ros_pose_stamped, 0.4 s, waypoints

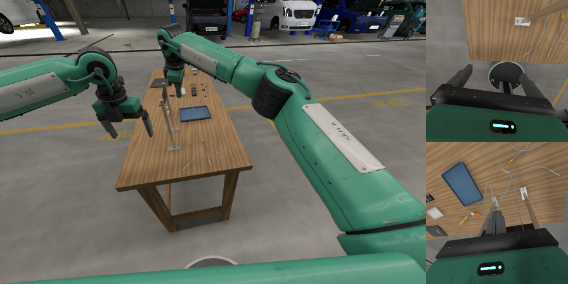R 741 110 254, 20 8 -98, -98 6 -19, 0. L 519 246 224, 0 0 -100, 0 -100 0, 110. Camera 138 -2 536, 72 -5 -69, -6 -100 0
right_pose: {position: {x: 0.7407, y: 0.1099, z: 0.2545}, orientation: {x: -0.683, y: 0.722, z: -0.040, w: 0.100}}
right_gripper: {position: 0.0003}
left_pose: {position: {x: 0.5185, y: 0.2462, z: 0.2240}, orientation: {x: 1.000, y: 0.001, z: -0.001, w: 0.000}}
left_gripper: {position: 0.1100}

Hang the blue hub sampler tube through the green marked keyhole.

right_pose: {position: {x: 0.7392, y: 0.1210, z: 0.2545}, orientation: {x: -0.680, y: 0.725, z: -0.043, w: 0.098}}
right_gripper: {position: 0.0000}
left_pose: {position: {x: 0.5186, y: 0.2453, z: 0.2241}, orientation: {x: 1.000, y: 0.001, z: -0.001, w: 0.000}}
